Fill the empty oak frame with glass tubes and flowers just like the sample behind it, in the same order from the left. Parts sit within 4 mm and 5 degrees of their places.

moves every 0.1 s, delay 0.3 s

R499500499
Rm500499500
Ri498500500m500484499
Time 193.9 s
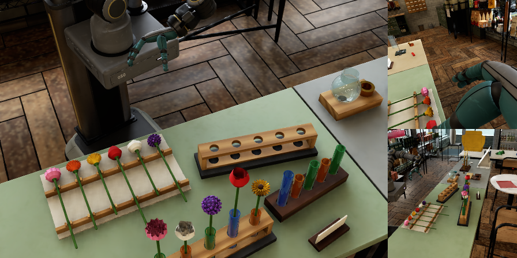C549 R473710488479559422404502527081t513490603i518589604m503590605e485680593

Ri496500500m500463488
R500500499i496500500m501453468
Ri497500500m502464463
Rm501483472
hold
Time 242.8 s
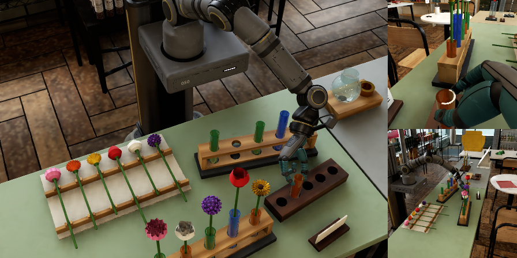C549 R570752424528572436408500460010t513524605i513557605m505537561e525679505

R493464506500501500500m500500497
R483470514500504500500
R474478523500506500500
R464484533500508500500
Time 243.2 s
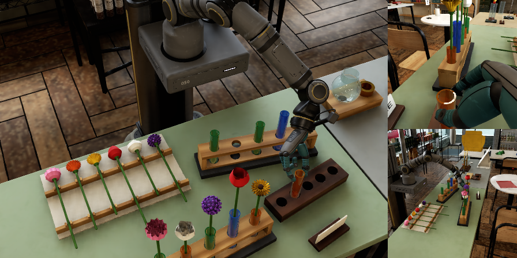C549 R570746425528572436408500460010t513524604i512557606m505537558e524676506

R457485539500509500500m500501499
R453485542501510500500
R452485543501510500500
R453486542501510500500
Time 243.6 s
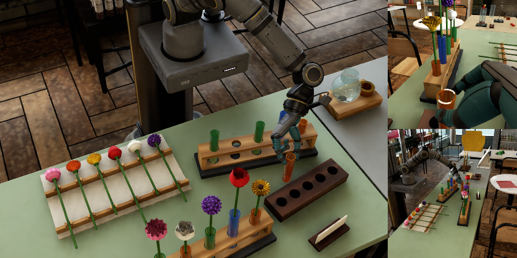C549 R562737432524572434406500465010t513524604i512557606m505537556e519666512

R455487541500510500500
R461491534500509501500
R470496527500507501500
R481504516
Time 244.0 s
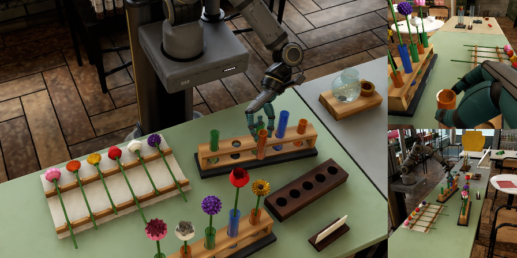C549 R545732447517572432403501476010t513524604i512557606m505538555e511654523

R490510509501502500500
R496510503
hold
hold
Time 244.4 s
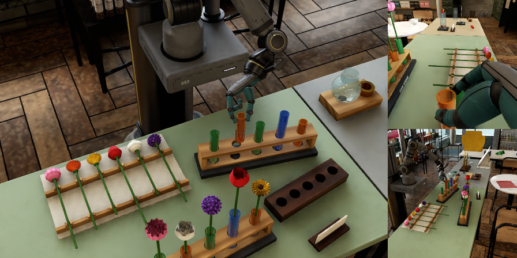C549 R533730458511571431401500485010t513524604i512557606m505538555e506649533

hold
hold
R500501499
R500502499500500501500
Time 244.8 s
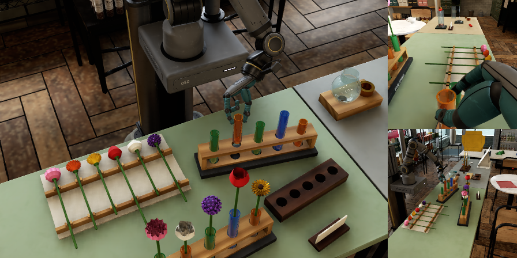C549 R532732459510572431401500485010t513524604i512557606m505538555e507649532

R501503498500500502500
R501504498499500502500
R501505499
R500506499
